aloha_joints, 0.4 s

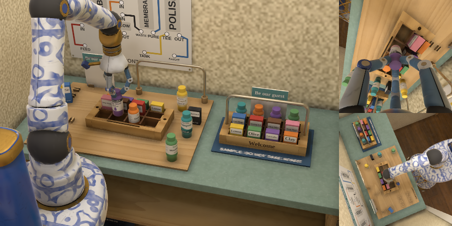R joints -12 22 -17 106 8 53 -6, 493 -9 157, -1 1 -100, 100 -5 -1, 22, tips 0 -19 146, 16 10 146, -16 9 146. Torso joints 536. Base. Camera -830 -599 1091, 78 24 -58, 27 -96 -3
[-0.216, 0.385, -0.297, 1.854, 0.147, 0.932, -0.099, 0.15, 0.000, -0.019, 0.146, 0.016, 0.010, 0.146, -0.016, 0.009, 0.146, 0.536, 0.000, 0.000, 0.000]

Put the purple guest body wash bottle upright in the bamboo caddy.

[-0.218, 0.388, -0.296, 1.865, 0.147, 0.913, -0.097, 0.05, 0.000, -0.005, 0.139, -0.002, -0.001, 0.134, 0.003, -0.002, 0.135, 0.536, 0.000, 0.000, 0.000]
